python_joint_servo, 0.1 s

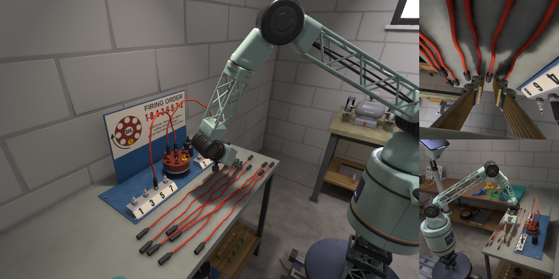R joints -34 59 100 -44 64 -19, 679 180 29, -3 -77 -64, 100 -3 0, 23. Torso joints 143. Base. Camera 249 1042 661, 51 -73 -47, -81 -58 2
arm.servo_j([-0.589, 1.029, 1.744, -0.767, 1.119, -0.335])
arm.gripper.move(0.023)
torso.move(0.143)
base.move(0.000, 0.000, 0.000)

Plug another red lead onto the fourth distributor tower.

arm.servo_j([-0.589, 1.028, 1.745, -0.767, 1.117, -0.334])
arm.gripper.move(0.000)
